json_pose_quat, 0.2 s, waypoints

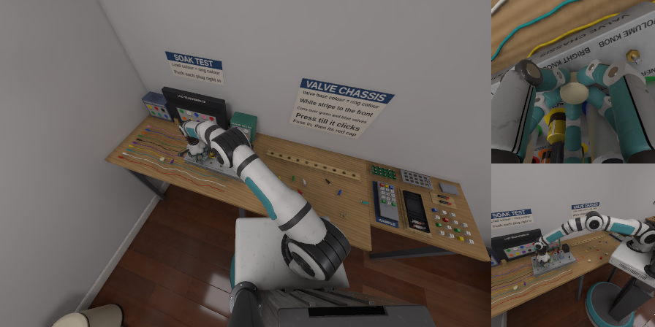R 605 459 80, 0 0 -100, 98 -19 0, 24, tips 0 -18 146, 19 -6 145, 12 17 146, -12 17 146, -18 -5 146. Base. Camera 13 189 912, 55 -1 -84, -2 -100 0
{"arm": {"position": [0.605, 0.459, 0.080], "rotation": [0.001, 0.772, 0.636, 0.002], "gripper": 0.024, "thumb": [0.000, -0.018, 0.146], "index": [0.019, -0.006, 0.145], "middle": [0.012, 0.017, 0.146], "ring": [-0.012, 0.017, 0.146], "little": [-0.018, -0.005, 0.146]}, "base": [0.000, 0.000, 0.000]}

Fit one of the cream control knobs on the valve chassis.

{"arm": {"position": [0.605, 0.459, 0.074], "gripper": 0.009, "thumb": [0.000, -0.005, 0.139], "index": [0.001, 0.001, 0.135], "middle": [-0.001, 0.001, 0.135], "ring": [0.000, -0.001, 0.134], "little": [0.002, 0.002, 0.134]}}
